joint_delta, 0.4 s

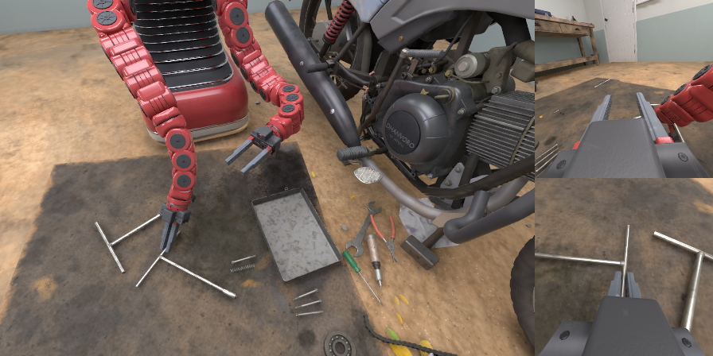R joints 13 23 -14 -8 101 15 -61, 707 -224 19, 47 -48 -74, -71 -70 0, 9. L joints 4 9 9 18 97 -24 -79, 686 28 288, 50 -86 -9, -87 -50 0, 45. Torso joints 23. Camera 1141 -82 794, -59 26 -77, 35 93 4

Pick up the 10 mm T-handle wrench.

R508500496499497500502491 T515
